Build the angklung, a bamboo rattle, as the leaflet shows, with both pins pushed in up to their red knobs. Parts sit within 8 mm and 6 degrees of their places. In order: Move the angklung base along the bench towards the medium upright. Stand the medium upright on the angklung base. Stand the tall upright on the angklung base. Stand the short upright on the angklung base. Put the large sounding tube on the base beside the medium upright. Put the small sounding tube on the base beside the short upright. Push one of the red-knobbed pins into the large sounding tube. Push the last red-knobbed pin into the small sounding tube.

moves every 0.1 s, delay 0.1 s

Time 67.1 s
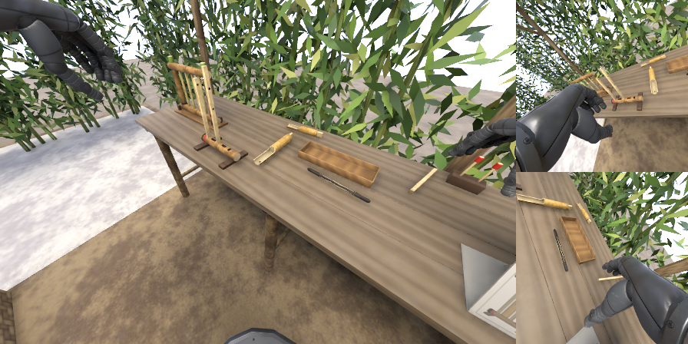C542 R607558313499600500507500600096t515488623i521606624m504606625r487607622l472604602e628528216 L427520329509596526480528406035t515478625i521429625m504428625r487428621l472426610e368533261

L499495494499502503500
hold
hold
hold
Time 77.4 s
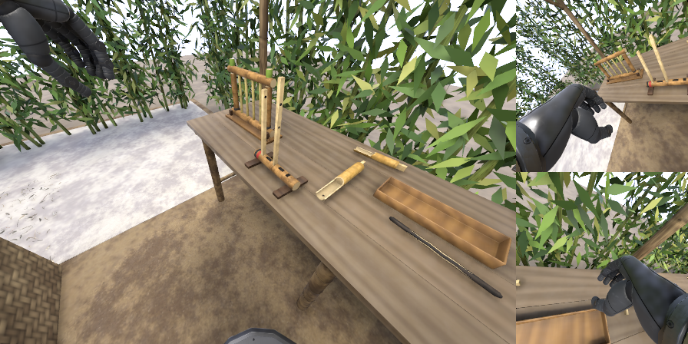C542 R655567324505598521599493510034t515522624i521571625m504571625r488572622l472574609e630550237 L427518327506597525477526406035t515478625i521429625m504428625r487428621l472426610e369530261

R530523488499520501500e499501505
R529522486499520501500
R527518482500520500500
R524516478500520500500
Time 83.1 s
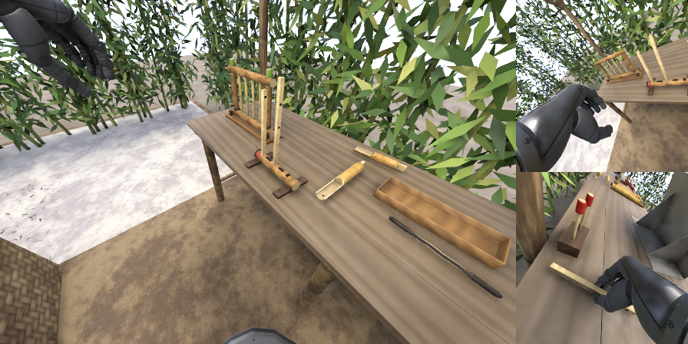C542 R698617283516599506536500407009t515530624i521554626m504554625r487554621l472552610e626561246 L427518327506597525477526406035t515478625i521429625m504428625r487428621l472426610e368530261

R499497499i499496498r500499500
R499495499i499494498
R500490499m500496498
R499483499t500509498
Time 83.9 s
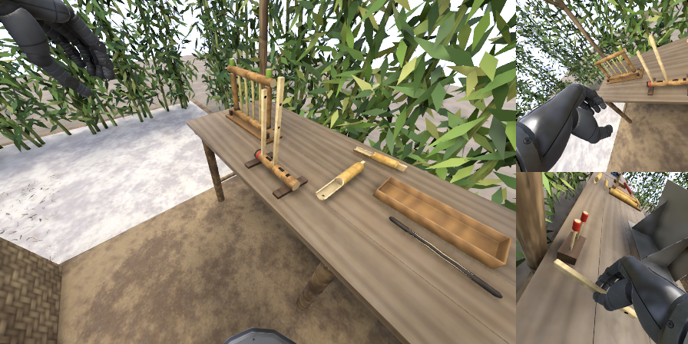C542 R698605283516599506536500407008t516532625i521555626m503554626r487553622l473550610e627558245 L427518327506597525477526406035t515478625i521429625m504428625r487428621l472426610e368530261

R499470500
R499479500
R499488499
hold
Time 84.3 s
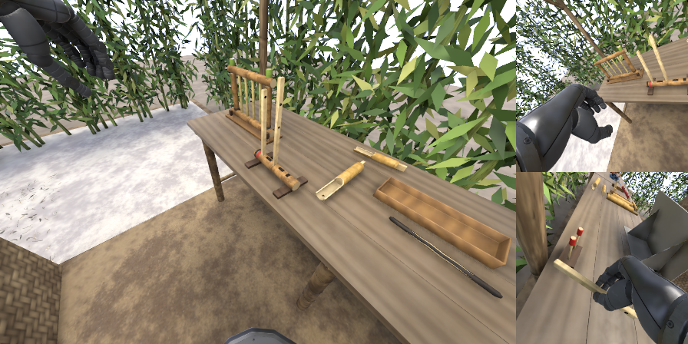C542 R698595283516599506536500407008t516532625i521555626m503554626r487553622l473550610e627554245 L427518327506597525477526406035t515478625i521429625m504428625r487428621l472426610e369530261

hold
hold
hold
R497498502499498499500
R495499507498496499500
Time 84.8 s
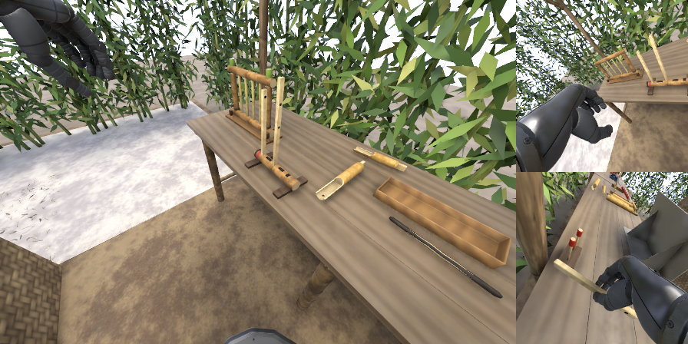C542 R698595283516598506536500407008t516532625i521555626m503554626r487553622l473550610e627554245 L427518327506597525477526406035t515478625i521429625m504428625r487428621l472426610e368530261

R491500514496492498500
R488500521494489496500
R486501527492486495500
R484501530491484495500
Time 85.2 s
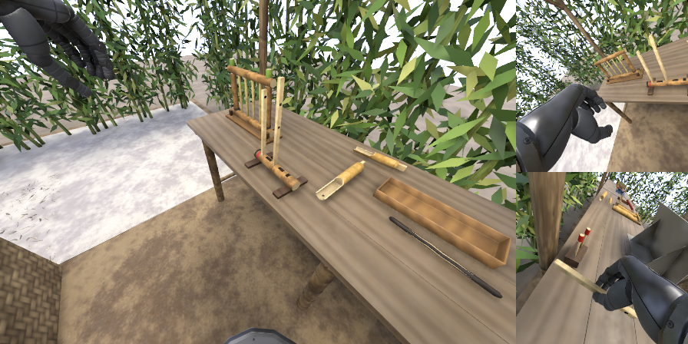C542 R695595289520598501547492412008t516532625i521555626m503554626r487553622l473550610e627555246 L427518327506597525477526406035t515478625i521429625m504428625r487428621l472426610e368530261

R483502532491483495500
R482502532491483494500e495501510
R483502532491483494500e494500511
R483501532491483494500
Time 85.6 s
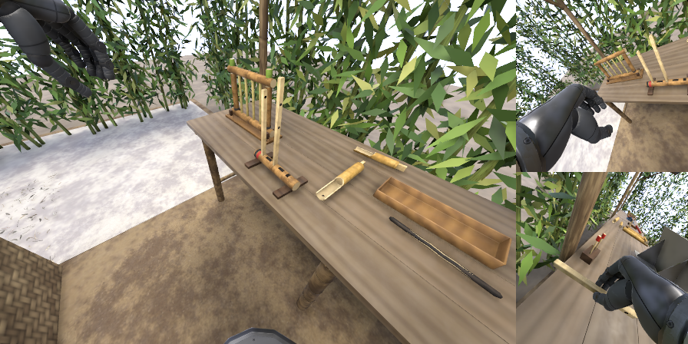C542 R688597302528596494565477428008t516532625i521555626m503554626r487553622l473550610e625556250 L427518327506597525477526406035t515478625i521429625m504428625r487428621l472426610e369530261

R483501532491483495500t499510497m501495498r500499500
R483502532491483495500
R483502531491483494500
R483502530491483494500
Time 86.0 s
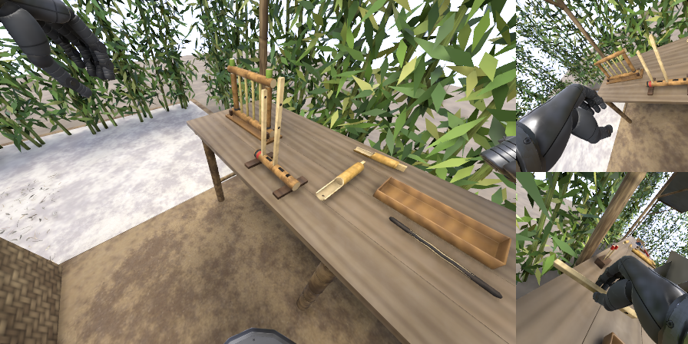C542 R682598316537592489578463449008t515532625i521555626m504554626r487553622l473550610e622557256 L427518327506597525477526406035t515478625i521429625m504428625r487428621l472426610e369530261

R483502531491483494500
R483502531491483494500
R483502531491483495500
R483502531491483495500e491500514
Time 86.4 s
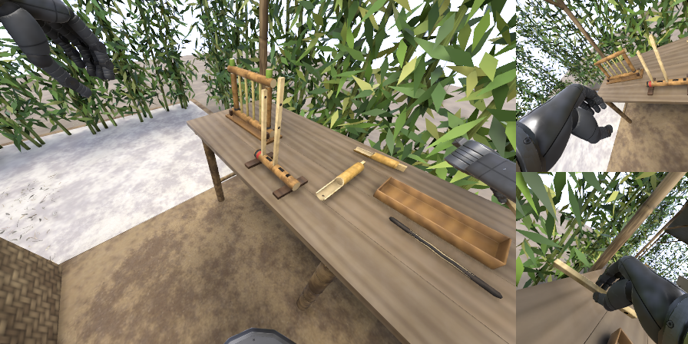C542 R676599328547587488584451475008t515532625i521555626m504553626r487553622l473550610e619559262 L427518327506597525477526406035t515478625i521429625m504428625r487428621l472426610e369530260

R481500529490483494500
R477497527490483494500
R470492523490484494500
R463486520489485494500
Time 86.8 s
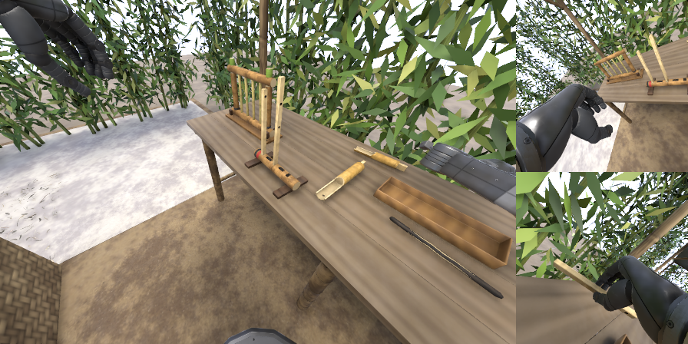C542 R668599340557581488582443503008t515532625i521555626m504553626r487553622l473550610e616559266 L427518327506597525477526406035t515478625i521429625m504428625r487428621l472426610e369530260

R457480516488486493500
R453477513488486493500e497488505
R451475512488486493500e496486506
R451475512488486493500e494485507
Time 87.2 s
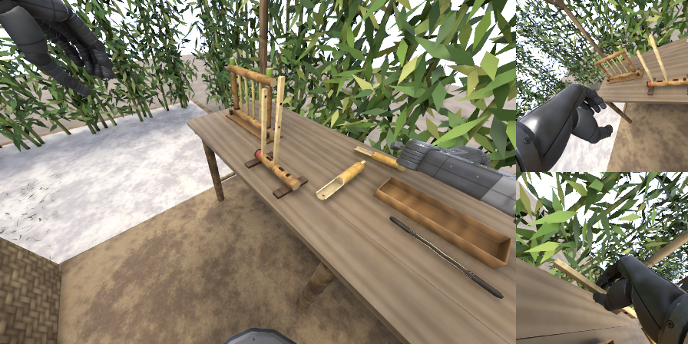C542 R650590347567573488573438529008t515532625i521555626m504553626r487553622l473550610e615556268 L427518327506597525477526406035t515478625i521429625m504428625r487428621l472426610e369530260

R451475512487486493500
R451476512487486493500
R451476511488486494500
R451476511488486494500
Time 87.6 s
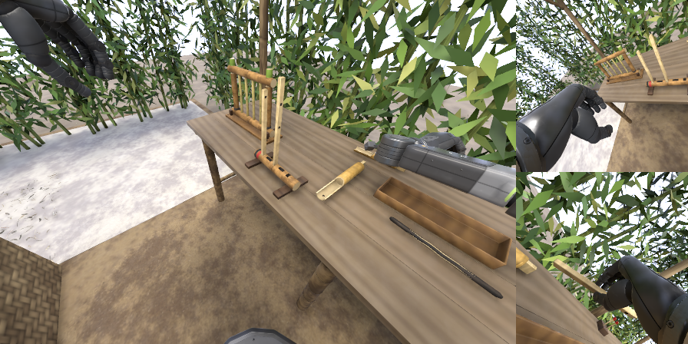C542 R631581352577564490558438553008t515532625i521555626m504553626r487553622l473550610e612551271 L427518327506597525477526406035t515478625i521429625m504428625r487428621l472426610e369530260

R451475511487486493500e486484513
R452476511487486493500e484482514
R452475512488486493500e483481513
R451476511488486493500
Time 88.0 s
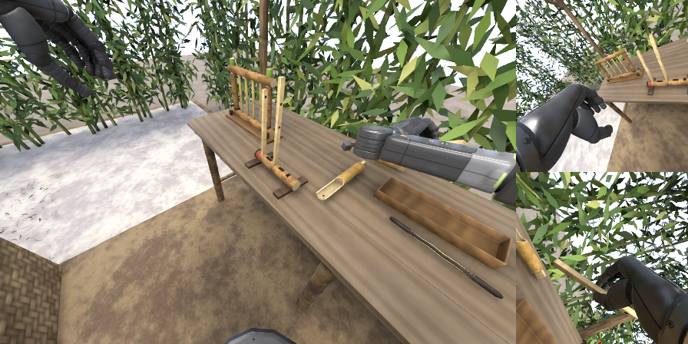C542 R611571357584554495540445574008t515532625i521555626m504553626r487553622l473550610e607545276 L427518327506597525477526406035t515478625i521429625m504428625r487428621l472426610e369530260

R451480509488486493500
R451486506488486492500
R450493503489486492500e481489512
R449499500490486491500
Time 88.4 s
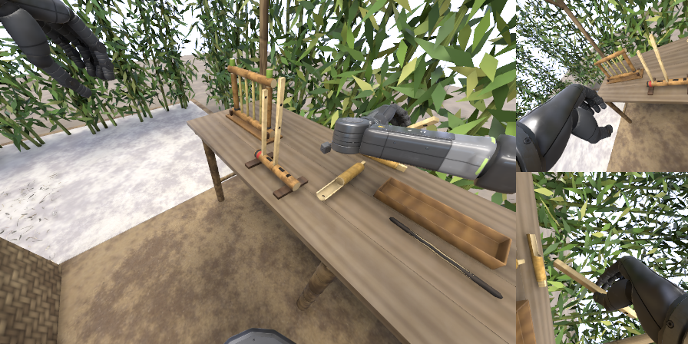C542 R591564362590544504518456588008t515532625i521555626m504553626r487553622l473550610e600539281 L427518327506597525477526406035t515478625i521429625m504428625r487428621l472426610e369530260

R448503498491485491500
R448507497490485490500
R448507497490485490500e478496512
R449507496491486490500e475494512
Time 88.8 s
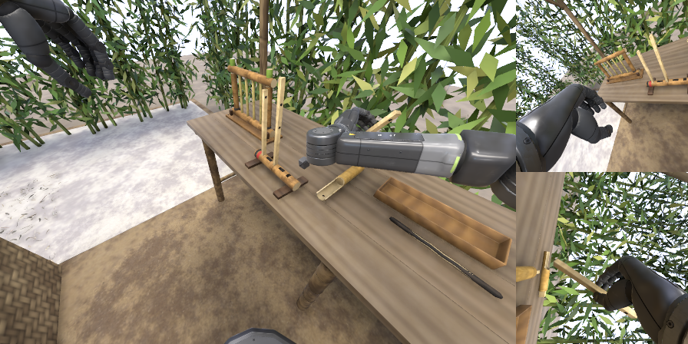C542 R570565362593533518493468595008t515532625i521555626m504553626r487553622l473550610e592537286 L427518327506597525477526406035t515478625i521429625m504428625r487428621l472426610e369530260

R449507496491485491500e473495512
R449507496491485491500e474497511
R449507496491485490500e474497510
R449506497491486490500e471498510
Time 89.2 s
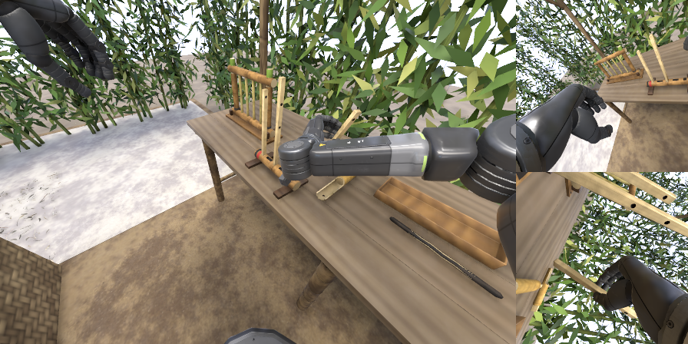C542 R548568361591524534470483594008t515532625i521555626m504553626r487553622l473550610e582535291 L427518327506597525477526406035t515478625i521429625m504428625r487428621l472426610e369530260

R449506496490486490500e470497509
R450507496490485491500e471496507
R458508497492487492500
R467510499493489493500
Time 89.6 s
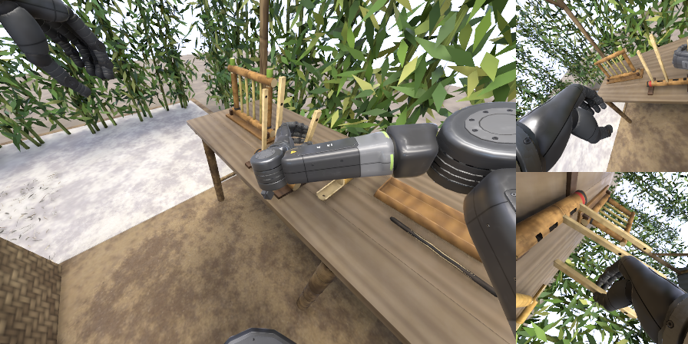C542 R527571360586516549450501587008t515532625i521555626m504553626r487553622l473550610e570533295 L427518327506597525477526406035t515478625i521429625m504428625r487428621l472426610e369530260

R481514501495492495500
R492514502
R500511502499498499500
R502507501
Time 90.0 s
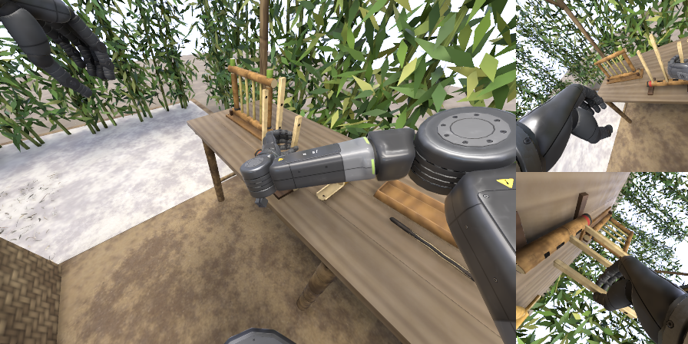C542 R520577362582514555443509582008t515532625i521555626m504553626r487553622l473550610e565535296 L427518327506597525477526406035t515478625i521429625m504428625r487428621l472426610e369530260

R503503500
hold
R501499499
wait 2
Rt498509498i500495498m500494497r500499500
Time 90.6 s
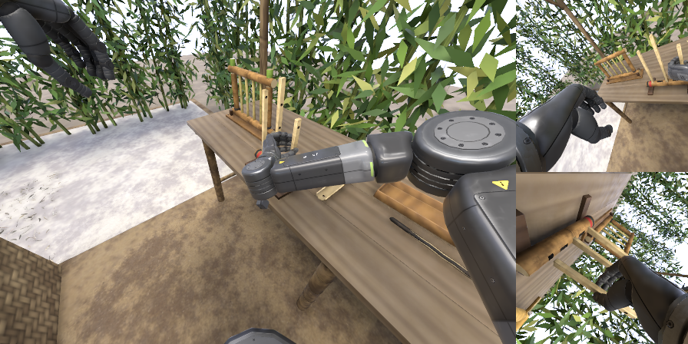C542 R520578362582514556443510581008t515532625i521555626m504553626r487553622l473550610e565537297 L427518327506597525477526406035t515478625i521429625m504428625r487428621l472426610e369530260

hold
R503499498
hold
hold
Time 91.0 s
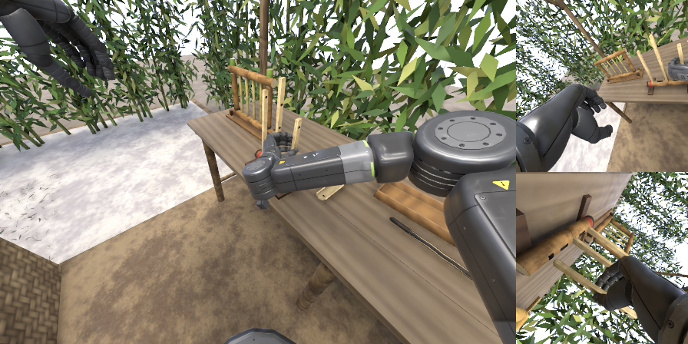C542 R521578362582514556442510581008t515531625i521555625m503553625r487552622l473550610e565537297 L427518327506597525477526406035t515478625i521429625m504428625r487428621l472426610e369530260

hold
R500500499500501500500
R500501500500502500500
R499504500500503500500
R498506499499503500500
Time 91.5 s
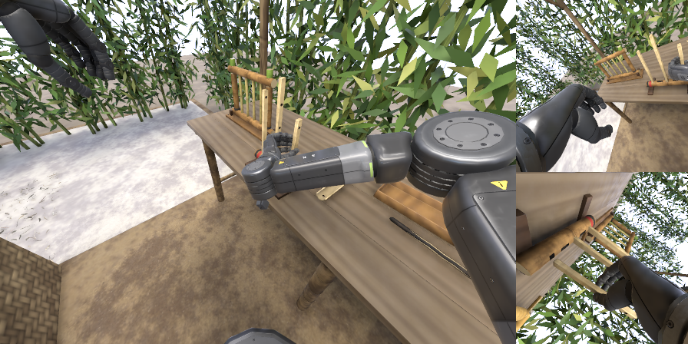C542 R521579362582514555444510582008t515531625i521555625m503553625r487552622l473550610e565537297 L427518327506597525477526406035t515478625i521429625m504428625r487428621l472426610e369530260

R498508499
R500507499500501500500
R501506499t500510497r500498499
R501505499
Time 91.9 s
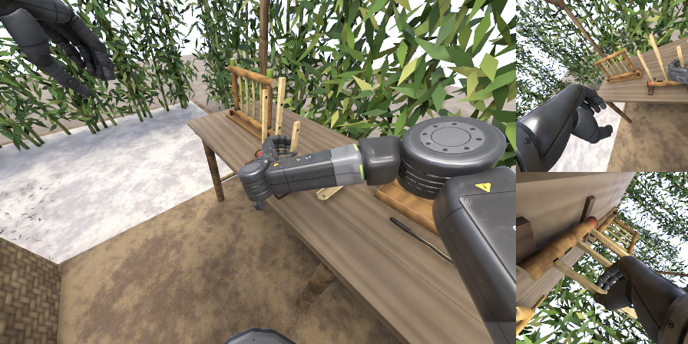C542 R520581362584514552446511584008t513531625i521554625m503553625r487552622l473550610e562539298 L427518327506597525477526406035t515478625i521429625m504428625r487428621l472426610e369530260

Rt504511497i500497499m501495498
hold
R501502499
hold
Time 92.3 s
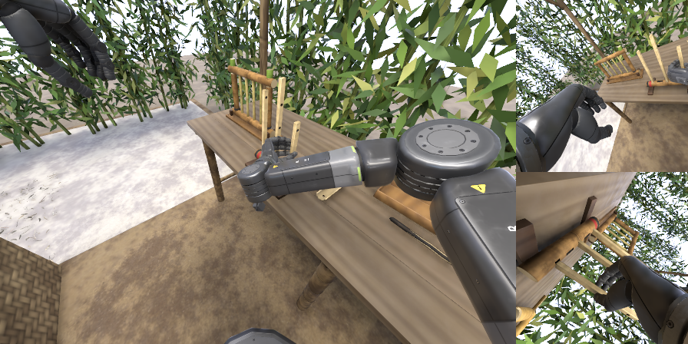C542 R520582362584514552446511584008t513531625i521554625m504553625r487551622l473550610e562540298 L427519327506597525477526406035t515478625i521429625m504428625r487428621l472426610e369530261

Rt504511498r501500500
R501501499
R501499499
R501498499
R501496499
R501495499
R501494499
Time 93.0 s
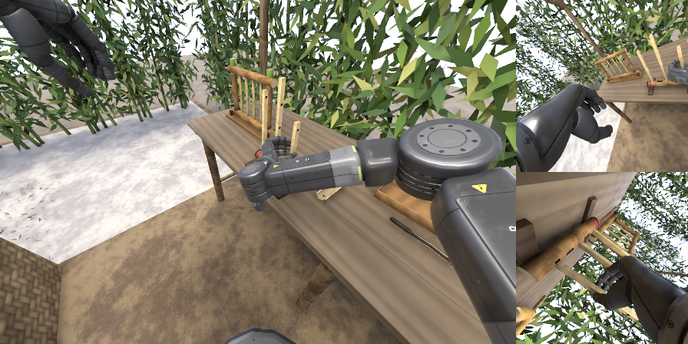C542 R520582362584514552446511584008t515531625i521555626m504553626r488552622l473550610e562540298 L427518327506597525477526406035t515478625i521429625m504428625r487428621l472426610e369530260

Rt501510497i499495498r500499500
hold
hold
hold
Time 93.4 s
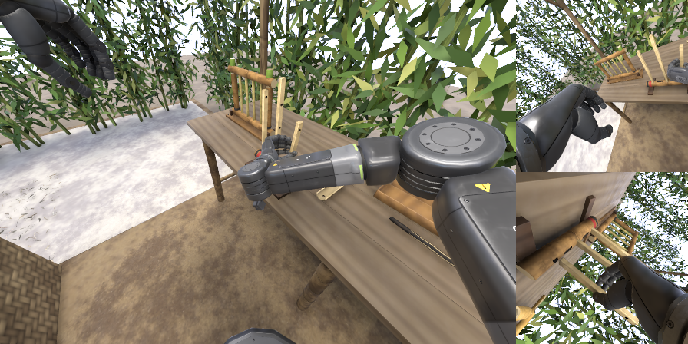C542 R520581362584514552446511584008t516531625i521556626m504552625r488551622l473550610e562539297 L427518327506597525477526406035t515478625i521429625m504428625r487428621l472426610e369530260

hold
R501499499499500500500e497497500
R501499499497499499500
R500500499497498497500
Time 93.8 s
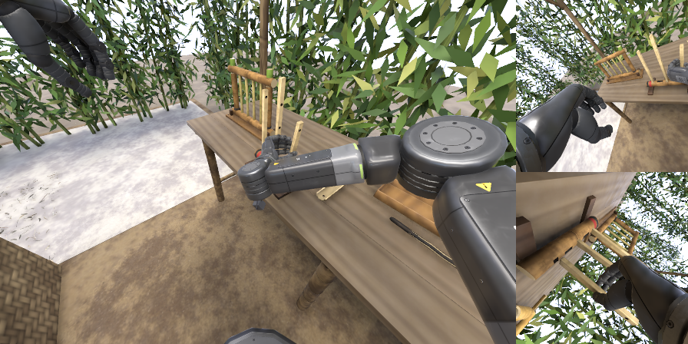C542 R520581362584515552446512583008t516531625i521556626m504552625r488551622l473550610e562539297 L427518327506597525477526406035t515478625i521429625m504428625r487428621l472426610e369530260

R501502498497497497500
R501504498497497498500
R501505499
R501506499
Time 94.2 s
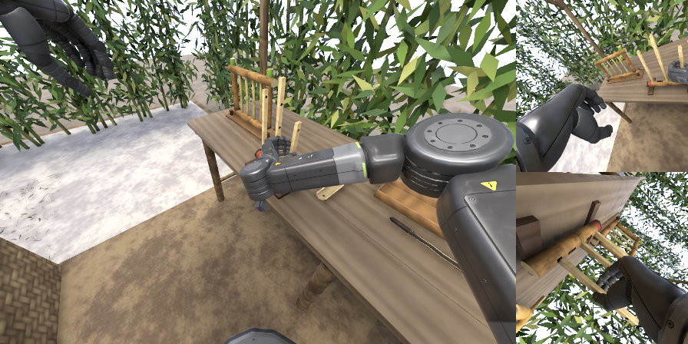C542 R520582362583514555444517581008t516531625i521556625m504552625r488551622l473550610e563538297 L427518327506597525477526406035t515478625i521429625m504428625r487428621l472426610e369530260

R501506499499500500500
R501505499
hold
hold
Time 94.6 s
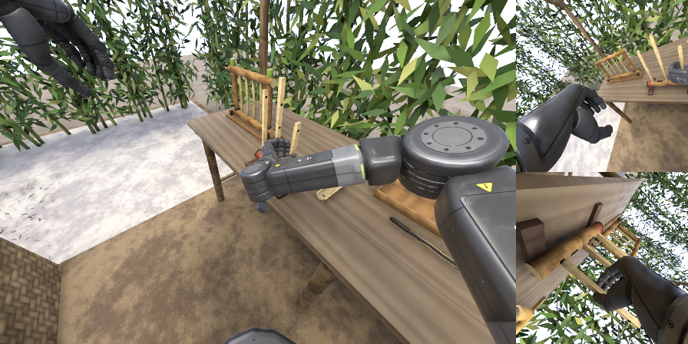C542 R520584362583514555444518581008t516531625i521555625m504552625r488551622l473550610e563539298 L427518327506597525477526406035t515478625i521429625m504428625r487428621l472426610e369530261

hold
R501500499
R501499499
R501497499
R501495499
R501495499t500511497m500496498r500499500
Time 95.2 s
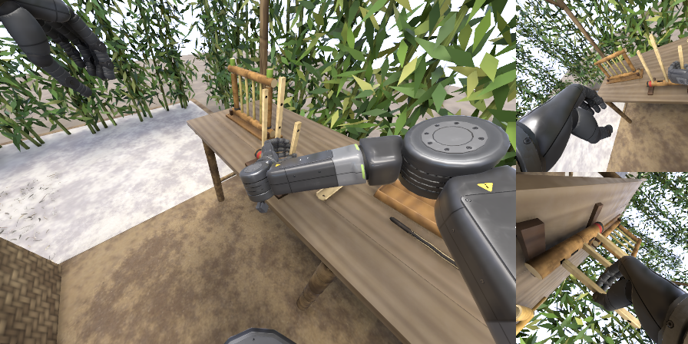C542 R520584362583514555444519580008t516531625i521555625m504552625r488551622l473550610e563539297 L427518327506597525477526406035t515478625i521429625m504428625r487428621l472426610e369530260

R501495499
hold
hold
hold
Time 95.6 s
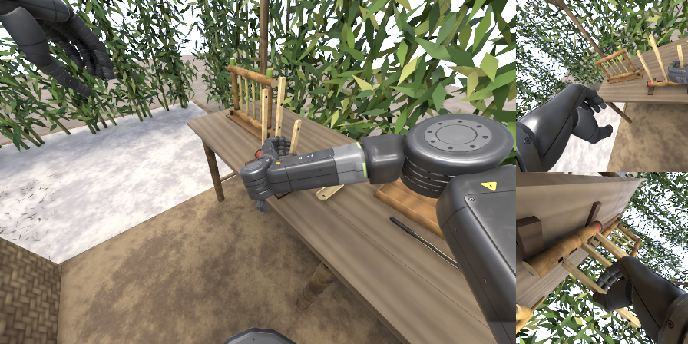C542 R520582362583514555444518581008t516531625i521555625m504552625r488550622l473550610e563538297 L427518327506597525477526406035t515478625i521429625m504428625r487428621l472426610e369530260

R501500499
R501501499500499499500
R501503499499499499500
R501505499499498499500
R501507499499499499500
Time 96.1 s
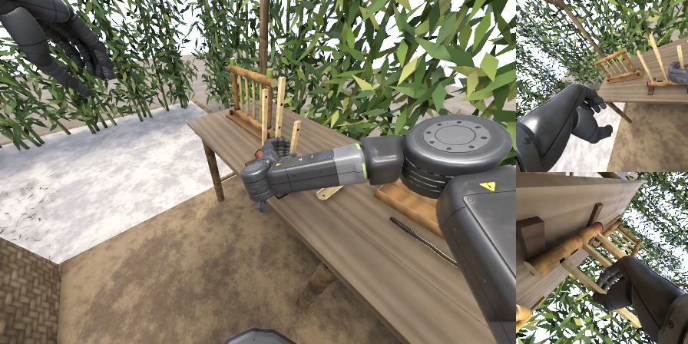C542 R520583362582514555443520580008t516531625i521555625m504552625r488550622l473550610e563538297 L427518327506597525477526406035t515478625i521429625m504428625r487428621l472426610e369530260

R501506499t499510497r500499499
R500504499
R501502499
R501501498
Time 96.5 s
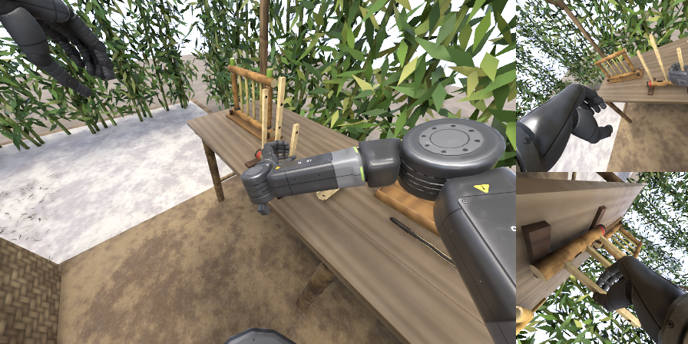C542 R520586362582514556443521579008t516531625i521555625m504552625r488549621l473550610e563540297 L427518327506597525477526406035t515478625i521429625m504428625r487428621l472426610e369530260

hold
hold
Ri500496499r500501500
hold
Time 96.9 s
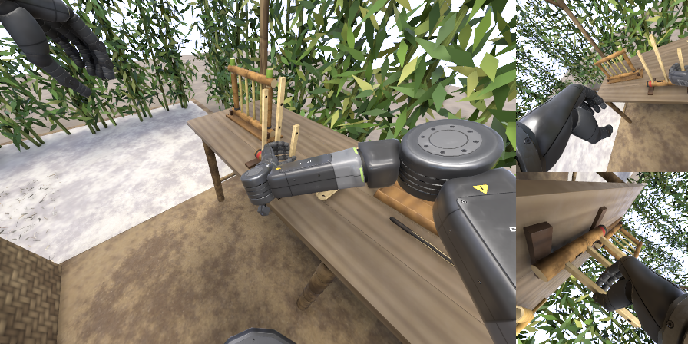C542 R520586362582514556443521579008t516531625i521555625m504552625r488549621l473550610e563540297 L427518327506597525477526406035t515478625i521429625m504428625r487428621l472426610e369530260

hold
R501500499
R501503499500499500500
R501505499
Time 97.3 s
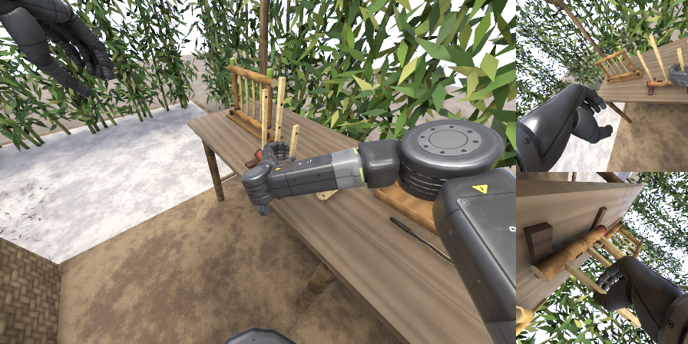C542 R520587362582514556443521579008t516531625i521556626m504552625r488550621l473550610e563540298 L427518327506597525477526406035t515478625i521429625m504428625r487428621l472426610e369530260

R501506499
R501506499e497503501
R501506499e497502501
R501504499500499501500e500500500
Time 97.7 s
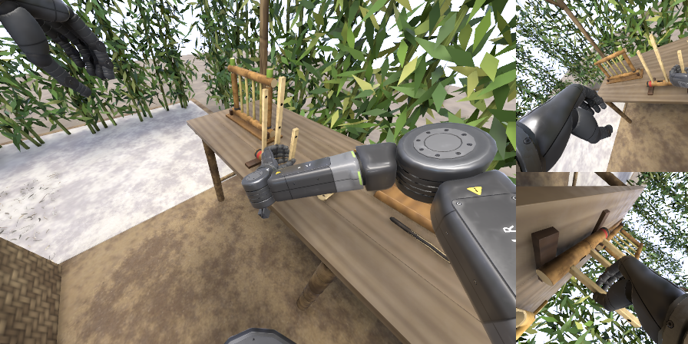C542 R520590362581514556442521579008t516531625i521556626m504552625r488550621l473550610e563542298 L427518327506597525477526406035t515478625i521429625m504428625r487428621l472426610e369530260

Rt499505499i500497499m500498499
Rt501500500i500501500m500499500
Rt501499500m500501500r500501500l500501500
Rt501499500i500502500m500502500r500502500l500502500
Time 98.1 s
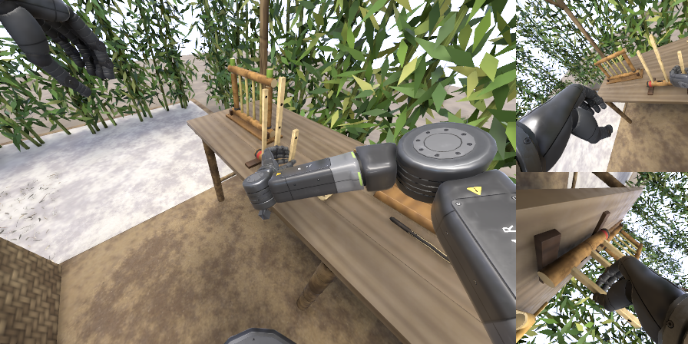C542 R520590362581514557441520578010t515530625i521557626m504553626r488550621l473550610e563542298 L427518327506597525477526406035t515478625i521429625m504428625r487428621l472426610e369530261

Rt500498500i500502500m500503500r500503500l500503500
Rt500498500i500503500m500503500r500504500l500504500
Rt500493500i500509500m500512500r500509500l500509500
Rt500490499i500513499m500513499r500513500l500519500
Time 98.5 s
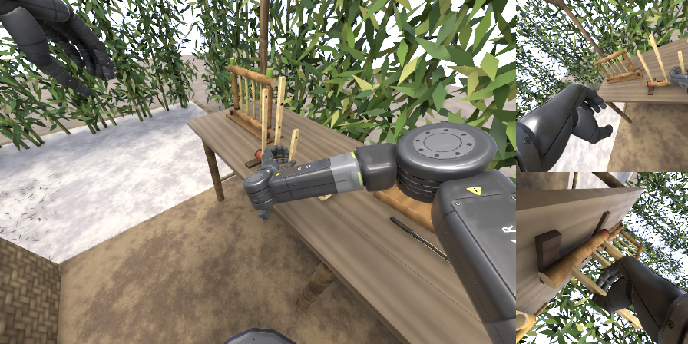C542 R520591362581514557441520578016t515528625i521560626m504556626r488554621l473555610e563542298 L427518327506597525477526406035t515478625i521429625m504428625r487428621l472426610e369530260

Rt500494500i500510500m500513500r500511500l500517500
Rt500499500r500511501
Rl500504499
hold
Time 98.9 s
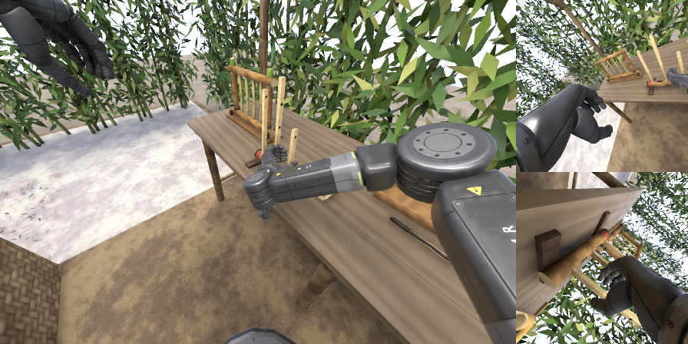C542 R520591362581514557441520578036t515521625i521571626m504571625r488569622l473573610e563542298 L427518327506597525477526406035t515478625i521429625m504428625r487428621l472426610e369530260

hold
hold
hold
hold
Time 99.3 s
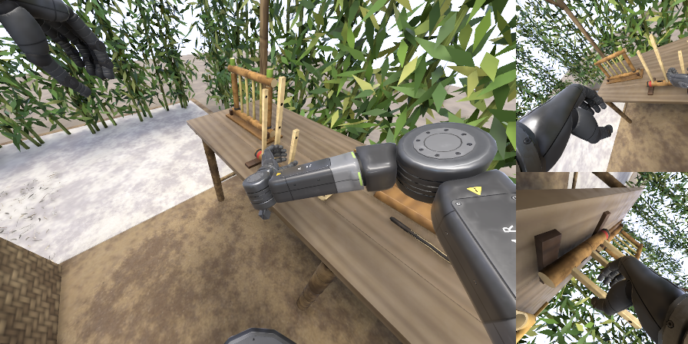C542 R520591362581514557441520578035t515522625i521571626m504571626r488572622l473574609e563542298 L427518327506597525477526406035t515478625i521429625m504428625r487428621l472426610e369530260

R498498497
R494497494
R488494489
R484490484500501501500
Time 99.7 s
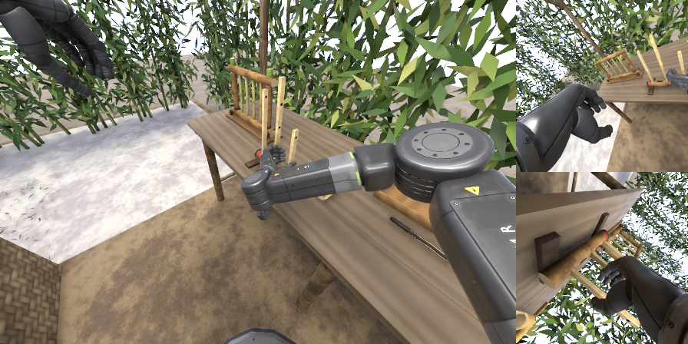C542 R518590361581514557441520578035t515522625i521571626m504571626r488572622l473574609e562542298 L427518327506597525477526406035t515478625i521429625m504428625r487428621l472426610e369530260

R487483479499501505500
R494477475498502509500
R505470473497503514500
R513466471497504517500e528484492
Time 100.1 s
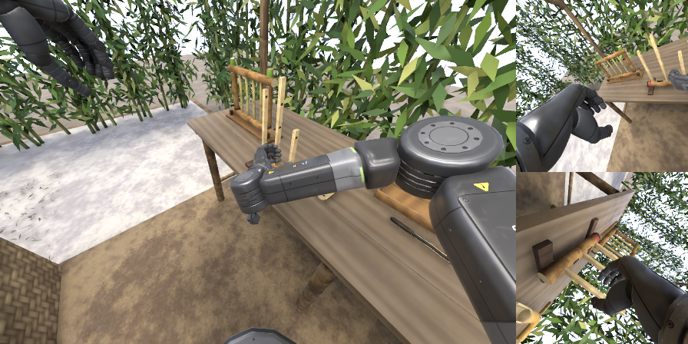C542 R514583352580522555441517579035t515522625i521571626m504571626r488572622l473574609e561539298 L427518327506597525477526406035t515478625i521429625m504428625r487428621l472426610e370530260

R519463472497505519500e534483489
R522462473497505520500e538484486
R525461476497505520500
R528459478498505520500
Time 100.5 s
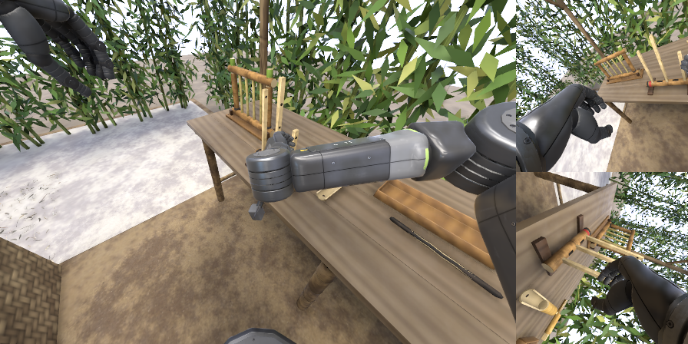C542 R521570341574546550442505582035t515522625i521571626m504571626r488572622l473574609e575533293 L427518327506597525477526406035t515478625i521429625m504428625r487428621l472426610e369530260

R530459481498506520500
R531458484499506520500
R532458485499506519500
R532458484499506519500e535492472
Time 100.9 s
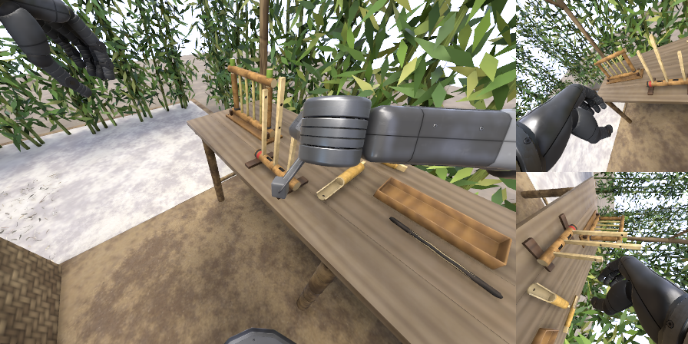C542 R532554334561566543449491586035t515522625i521571626m504571626r488572622l473574609e591530285 L427518327506597525477526406035t515478625i521429625m504428625r487428621l472426610e369530260

R533459484499506520500
R534461484498506520500
R537464486498506520500
R539467486498506520500
